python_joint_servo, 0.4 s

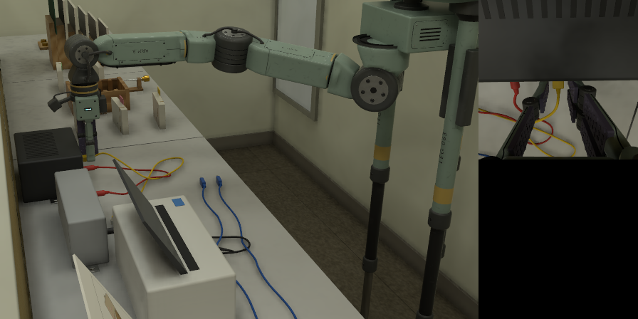R joints 41 100 -96 45 -78 92 5, 880 -213 67, 1 0 -100, -2 -100 0, 27. Torso joints 567. Base. Camera 1047 1262 666, -32 -86 -39, -94 35 1
arm.servo_j([0.713, 1.740, -1.684, 0.793, -1.370, 1.604, 0.093])
arm.gripper.move(0.027)
torso.move(0.567)
base.move(0.000, 0.000, 0.000)

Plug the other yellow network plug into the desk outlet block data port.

arm.servo_j([0.734, 1.810, -1.656, 0.836, -1.345, 1.668, 0.085])
